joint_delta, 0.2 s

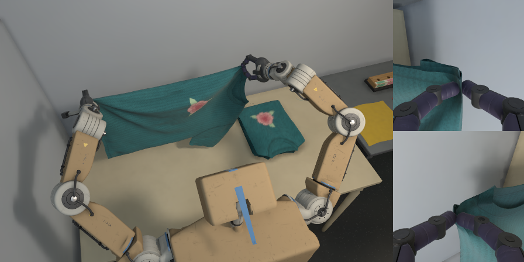R joints 141 37 -109 79 -54 10 -47, 602 -248 549, 82 29 -50, -52 -1 -86, 0, tips 0 -10 144, 0 5 143. L joints 148 36 -119 76 -63 1 -48, 601 371 550, 85 8 -51, 51 0 86, 0, tips 0 10 144, 0 -6 142. Torso joints 493. Base. Camera -283 186 1409, 59 -15 -80, -28 -96 -3

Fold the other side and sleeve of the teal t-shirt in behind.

R474499499487541471480500t500524486i500469479 L473501500491543464497500t500476486i500530480 B500500500
